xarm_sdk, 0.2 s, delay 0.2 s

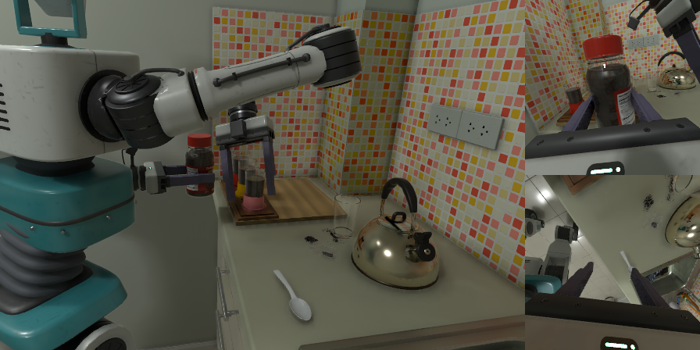R 295 -293 153, -33 -35 -88, 20 -93 30, 88. L 409 -82 128, 76 -65 0, -65 -76 0, 74. Base. Camera -332 -654 437, 84 45 -32, 48 -87 5
right.set_servo_cartesian([294.7, -292.5, 152.7, 161.3, 22.2, 4.6])
right.set_gripper_position(582)
left.set_servo_cartesian([409.1, -81.6, 127.5, -22.2, -89.9, 161.7])
left.set_gripper_position(491)
base.move(0.0, 0.0, 0.0)

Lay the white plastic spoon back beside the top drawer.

right.set_servo_cartesian([321.3, -230.3, 220.5, 161.6, 10.4, -15.8])
left.set_servo_cartesian([404.2, -85.7, 131.6, -5.1, -89.8, 142.5])
left.set_gripper_position(426)
base.move(0.2, 0.0, 0.0)
